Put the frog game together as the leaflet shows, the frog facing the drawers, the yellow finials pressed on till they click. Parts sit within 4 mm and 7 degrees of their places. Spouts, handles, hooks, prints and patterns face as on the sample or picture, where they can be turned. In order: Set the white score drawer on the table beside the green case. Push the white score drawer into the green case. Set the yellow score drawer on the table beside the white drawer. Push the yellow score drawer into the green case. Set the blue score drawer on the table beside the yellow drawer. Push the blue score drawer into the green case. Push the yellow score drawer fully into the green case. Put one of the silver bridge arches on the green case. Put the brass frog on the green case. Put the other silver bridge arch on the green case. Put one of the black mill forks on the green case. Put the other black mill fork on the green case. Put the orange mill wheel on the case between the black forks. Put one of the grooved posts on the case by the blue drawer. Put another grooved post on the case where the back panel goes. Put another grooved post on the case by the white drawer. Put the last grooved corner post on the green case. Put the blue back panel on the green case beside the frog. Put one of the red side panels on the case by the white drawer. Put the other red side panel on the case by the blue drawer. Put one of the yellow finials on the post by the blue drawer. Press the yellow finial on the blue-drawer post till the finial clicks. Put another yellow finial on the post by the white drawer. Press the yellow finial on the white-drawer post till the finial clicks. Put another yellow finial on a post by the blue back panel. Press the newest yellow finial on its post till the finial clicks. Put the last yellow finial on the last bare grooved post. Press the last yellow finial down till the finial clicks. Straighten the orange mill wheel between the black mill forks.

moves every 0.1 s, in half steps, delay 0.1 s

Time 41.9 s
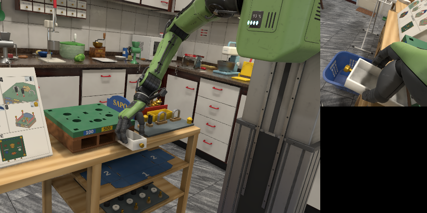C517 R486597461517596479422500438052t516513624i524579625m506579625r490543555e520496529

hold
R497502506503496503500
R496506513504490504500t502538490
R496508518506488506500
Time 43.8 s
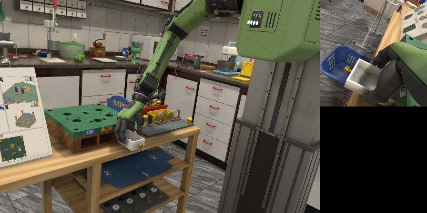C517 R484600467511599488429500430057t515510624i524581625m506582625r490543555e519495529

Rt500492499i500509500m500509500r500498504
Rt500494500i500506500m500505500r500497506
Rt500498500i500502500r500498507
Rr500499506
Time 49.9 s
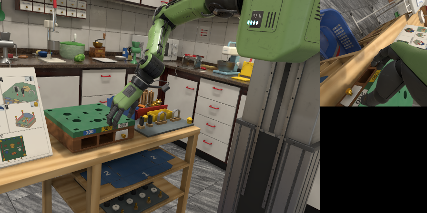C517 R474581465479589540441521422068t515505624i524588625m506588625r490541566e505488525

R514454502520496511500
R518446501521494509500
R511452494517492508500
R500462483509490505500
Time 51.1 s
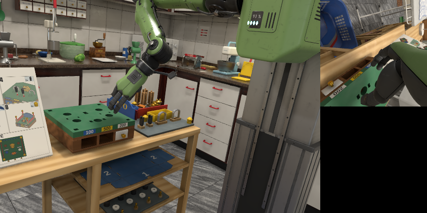C517 R474565461465578551450531419068t515505624i524588625m506588625r490541566e483472510

R480520481497496492500
R481542474487494482500
R485548483481492479500
R488544492480490478500
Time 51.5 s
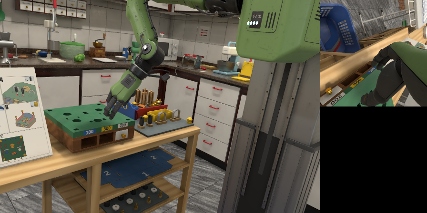C517 R471571457469583547456531416068t515505624i524588625m506588625r490541566e476467501

R488540492477490478500
R487534488477492478500
R487528488478492479500
R488522492477490481500
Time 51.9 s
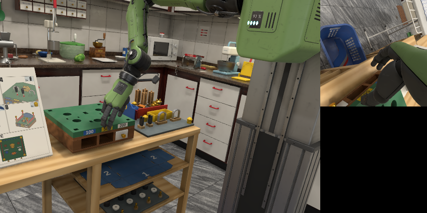C517 R468580455481593531466523409068t515505624i524588625m506588625r490541566e480469506

R491518497475490482500
R493512502475490482500
R493506502475490482500
R494502503475490482500
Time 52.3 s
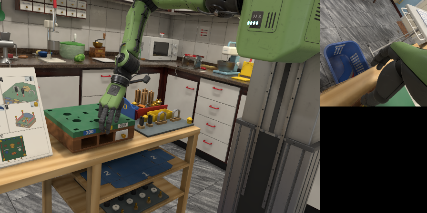C517 R467583454492599512475510404068t515505624i524588625m506588625r490541566e484472511

R496496507474488484500
R497492511474488484500
R500488517474488484500
R501484520474490487500
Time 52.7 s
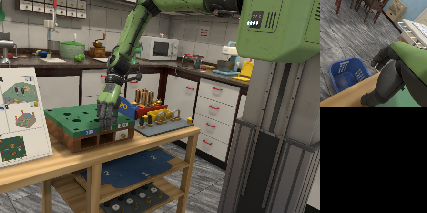C517 R466582455504600493484494402068t515505624i524588625m506588625r490541566e488475514

R502478521474490487500
R505474524473488485500
R508470529471488487500
R511468532471488489500
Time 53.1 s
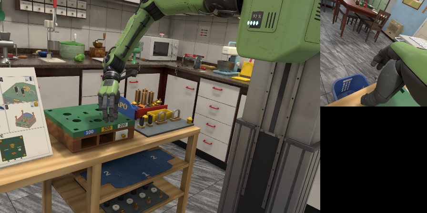C517 R467577459516595474490476404068t515505624i524588625m506588625r490541566e491478517

R515464536471488489500
R517462541471488489500
R517458543471488489500
R520454546470488488500
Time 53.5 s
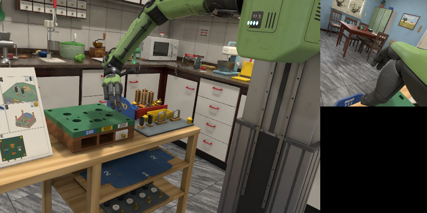C517 R470569467526586456496456410068t515505624i524588625m506588625r490541566e496482520

R524452550469488490500
R528452554470488491500
R531450557470488491500
R531450557471488492500
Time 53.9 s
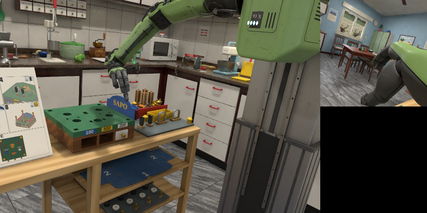C517 R476559478535572441499437422068t515505624i524588625m506588625r490541566e500486522

R524458545482482502500
R515468531495474511500
R507478515503468514500
R504486507503470514500
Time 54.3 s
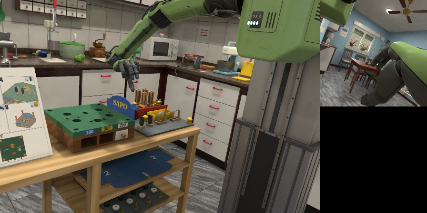C517 R480551487542567439513429430068t515505624i524588625m506588625r490541566e499485522

R510490512495484511500
R516490524485500505500
R518490528479516499500
R512490525479520494500
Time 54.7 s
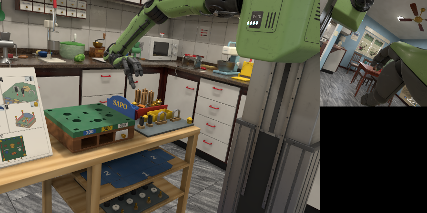C517 R482548491542567439523427436068t515505624i524588625m506588625r490541566e496481520

R506490522494512486500
R501486523511500480500
R493482516521492478500
R490480510523488478500
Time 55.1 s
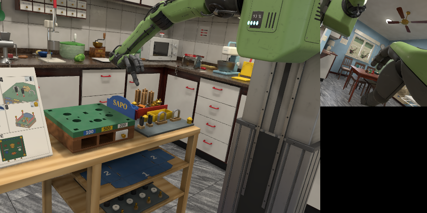C517 R483546496545561435510424436068t515505624i524588625m506588625r490541566e501486523

R498484514525490477500
R505492518523494475500
R503494514521498478500
R497494506512502484500
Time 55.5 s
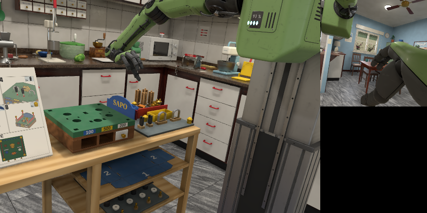C517 R483543500560562449502435424068t515505624i524588625m506588625r490541566e496481521

R488494492499504499500
R481494479488502513500
R478488479495488517500
R478486488505476513500
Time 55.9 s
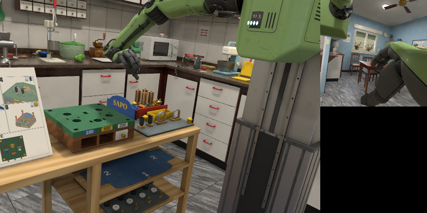C517 R480542498558562448503434425068t515505624i524588625m506588625r490541566e496481520

R483490498513482501500
R490496505515494493500
R499498507510500493500
hold
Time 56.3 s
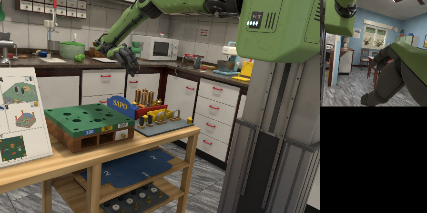C517 R477540498564566460511441420068t515505624i524588625m506588625r490541566e489477515

R501500501
hold
hold
hold
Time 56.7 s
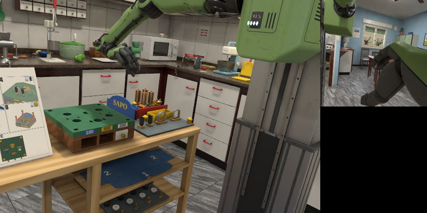C517 R478540498564566460510442420068t515505624i524588625m506588625r490541566e489477515

R509502511507512490500
R516506521509520481500
R513506518508516486500
R502502510506506494500
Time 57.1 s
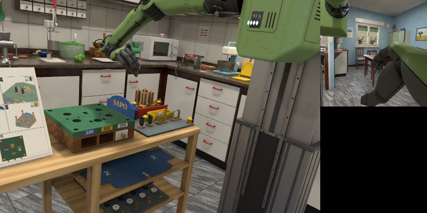C517 R480541501565562457498445417068t515505624i524588625m506588625r490541566e492478518

R486494495502492507500
R478492485499482516500
R492498500503492506500
R512506522511510491500
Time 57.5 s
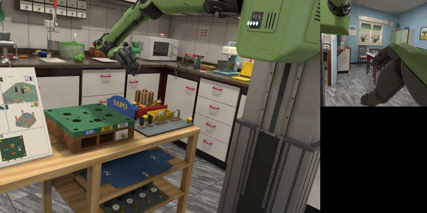C517 R477540500565566462506446416068t515505624i524588625m506588625r490541566e490477516

R525510538514520483500
R529512539515524478500
R531512535514524477500
R529512530514524477500
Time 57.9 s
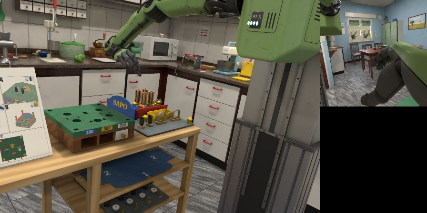C517 R482542508567561458486455412068t515505624i524588625m506588625r490541566e494480520

R531512529515522476500
R533512532513522474500
R535512533512524476500
R535512530511524474500
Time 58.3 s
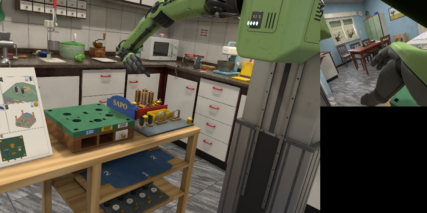C517 R489545515570552452463469412068t515505624i524588625m506588625r490541566e502484524

R536512529511524477500
R533512529508522483500
R517508517503508500500
R497504500496492518500
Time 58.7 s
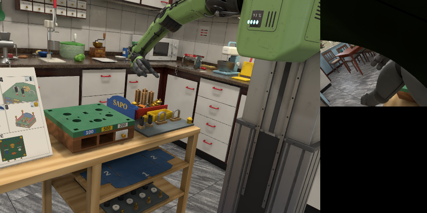C517 R496547521568546443445481419068t515505624i524588625m506588625r490541566e510487528

R480498484492484526500
R471494475489480526500
R471490472488478527500
R474490470487478526500
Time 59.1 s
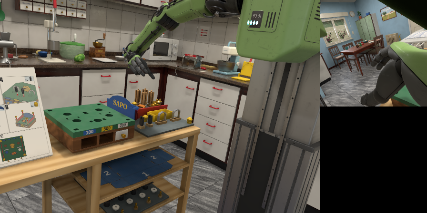C517 R492547517566555448461467414068t515505624i524588625m506588625r490541566e507486527

R475490468487478526500
R475490468485478527500
R475490468485478527500
R476490467485480524500
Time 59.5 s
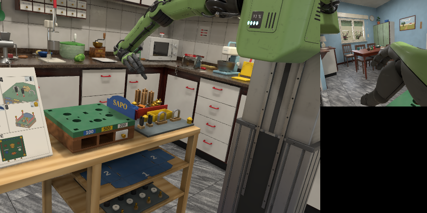C517 R486545511562563453484452414068t515505624i524588625m506588625r490541566e501483523

R478490465485480524500
R482492472485482522500
R500502500496498507500
R516512529507516493500
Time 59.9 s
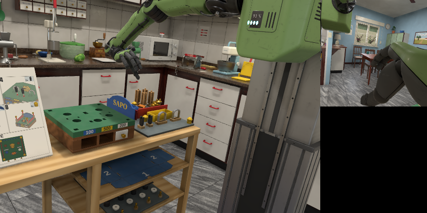C517 R481544505558567454504442419068t515505624i524588625m506588625r490541566e495480520

R528514546515524484500
R532514547515526481500
R535514544515528478500
R535514541515526478500
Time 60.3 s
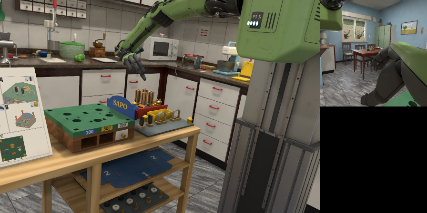C517 R487547514558565450482451415068t515505624i524588625m506588625r490541566e501483524

R536514540514526477500
R538514539514526477500
R541514536511526477500
R541514536511524480500
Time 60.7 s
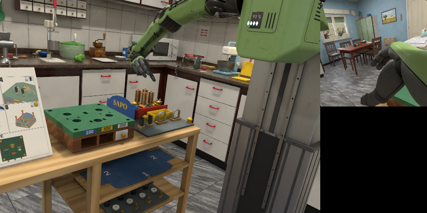C517 R495550523558560445458465416068t515505624i524588625m506588625r490541566e510488528

R538514533508518494500
R533514529505512510500
R526516525502506524500
R522516521502500532500
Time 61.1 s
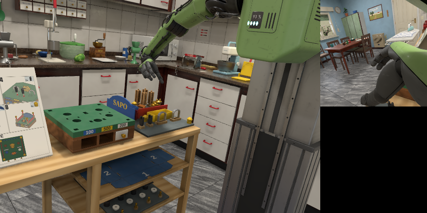C517 R503553530551562441447468421068t515505624i524588625m506588625r490541566e518491530

R519516518502496535500
R519516515501494537500
R516516515501494537500
R516516515500494535500
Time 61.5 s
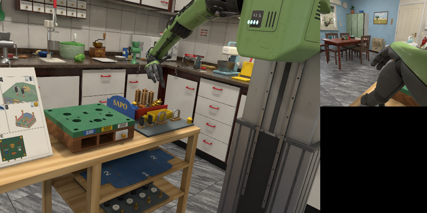C517 R506557533534574443459456420068t515505624i524588625m506588625r490541566e522492531

R515514514500492535500
R514514511502492535500
R512512508502492535500
R510510507502492535500
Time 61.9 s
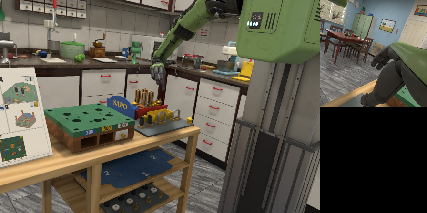C517 R509561537516581444477448418068t515505624i524588625m506588625r490541566e526495532

R510510507502492535500
R509510505502492535500
R507510504502492535500
R507508504502492535500
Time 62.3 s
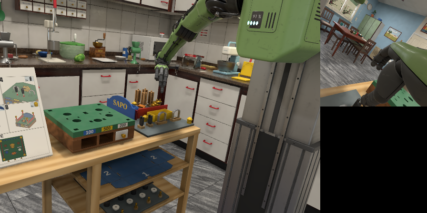C517 R510563538497584446496446416068t515505624i524588625m506588625r490541566e529495532

R509508505502492535500
R507508507502490535500
R509510505502492535500
R510512504502492535500
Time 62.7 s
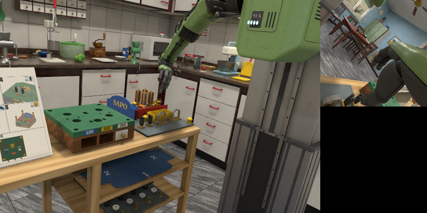C517 R510565539479582446516449416068t515505624i524588625m506588625r490541566e531496532

R510512504505492535500
R511510505505492535500
R511510505505492535500
R511514505507494531500
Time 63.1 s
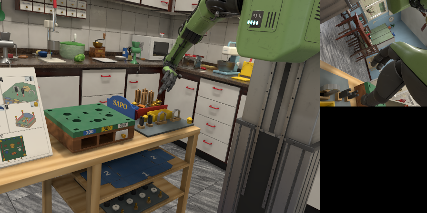C517 R512567540460575447534458416068t515505624i524588625m506588625r490541566e535497532

R516530509512500522500
R522546515519508515500
R520550514520510508500
R516544509518510504500
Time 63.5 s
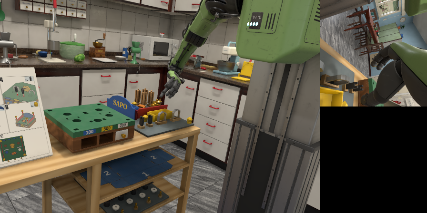C517 R515575543448573456538473411068t515505624i524588625m506588625r490541566e539500532

R509526505511506503500
hold
hold
hold
hold
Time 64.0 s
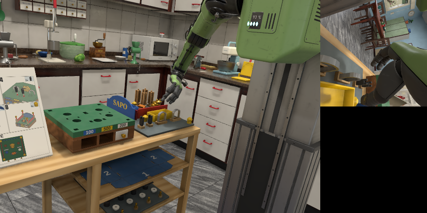C517 R517579544445575462535480409068t515505624i524588625m506588625r490541566e542501532

B500500498
hold
B497500498
B487500499
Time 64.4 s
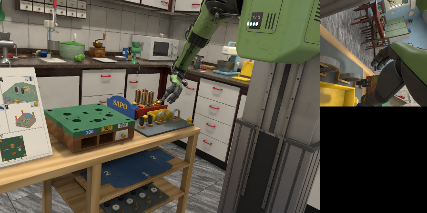C517 R517579545445575462535479409068t515505624i524588625m506588625r490541566e543501532

B472500499
B458500499
B448500499
R506500503 B443500499
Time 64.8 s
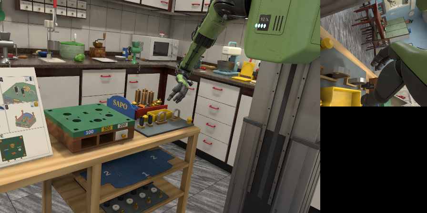C517 R528579553445575463535480408068t515505624i524588625m506588625r490541566e551501539

B442500499
B446500499
B455500499
B467500499
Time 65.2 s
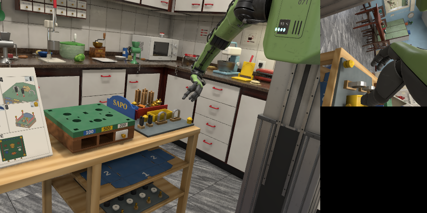C517 R548579568445575463534479408068t515505624i524588625m506588625r490541566e571501554

B482500499
B495500500
B501500502
B501500503
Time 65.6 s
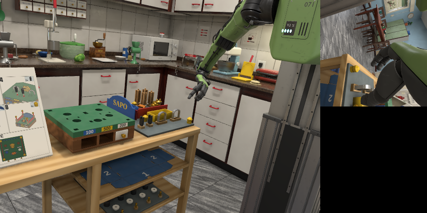C517 R553579573445575463534479408068t515505624i524588625m506588625r490541566e579501560

B503500506
B510500518
B522501535
R491498492 B531501551
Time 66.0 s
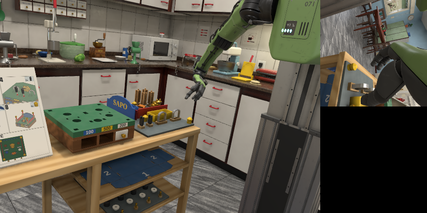C517 R548579569446574460538479410068t515505624i524588625m506588625r490541566e575501558

B535502556
B534502553
R504500502 B527501541
R508500507500500500500 B515500522
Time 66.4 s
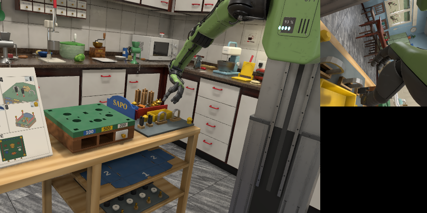C517 R518579544454575453551480417068t515505624i524588625m506588625r490541566e548500540

R507500507 B507500502
R507500507 B512500480
B524499461
R499500498 B534499448
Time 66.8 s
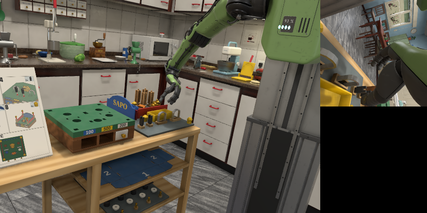C517 R517579542453575453550480416068t515505624i524588625m506588625r490541566e543500534

R495498494 B537498446
B534499451
R503500503 B523499466
B510500485
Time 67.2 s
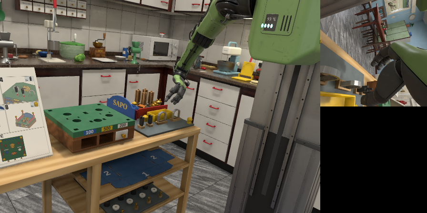C517 R522579543447575461537480409068t515505624i524588625m506588625r490541566e548500532

R503500503
hold
hold
hold
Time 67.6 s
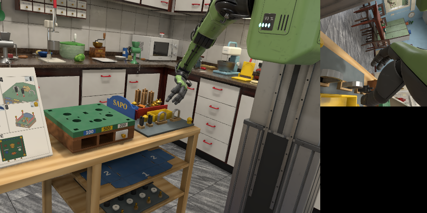C517 R523579544446575462536479409068t515505624i524588625m506588625r490541566e548500532

hold
hold
R501500499
hold
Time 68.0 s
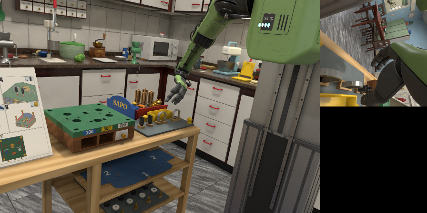C517 R523579544446575462536479409068t515505624i524588625m506588625r490541566e548500532

hold
hold
R500490500e500490500
R500472500e500474500
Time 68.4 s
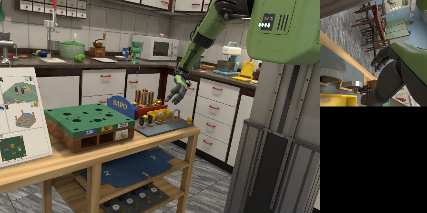C517 R523579544446575462536479409068t515505624i524588625m506588625r490541566e548500532

R501460499e500460500
R500458497e500458500
R500468497e500468500
R500484497
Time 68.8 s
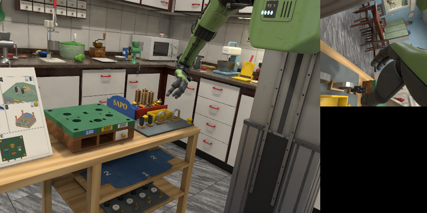C517 R523571544446575462536480409068t515505624i524588625m506588625r490541566e548493532

hold
hold
hold
R500498500
R500496500500500500500
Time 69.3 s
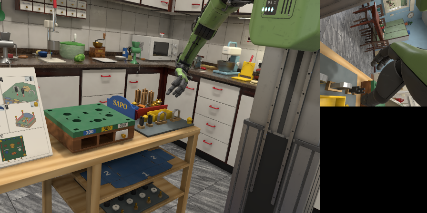C517 R523570544446575461536479409068t515505624i524588625m506588625r490541566e548491532

R500482500494498500500
R500464503489494500500
R500456503489492500500
R500456500489494500500
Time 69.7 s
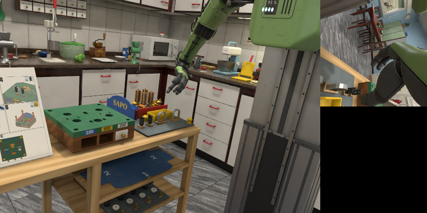C517 R523566544447573458538476411068t515505624i524588625m506588625r490541566e547491532

R500472500492496500500
hold
hold
hold
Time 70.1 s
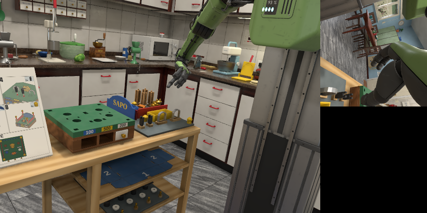C517 R523560544448571452541471414068t515505624i524588625m506588625r490541566e546491532

hold
B498500502
B494500506
B489500511
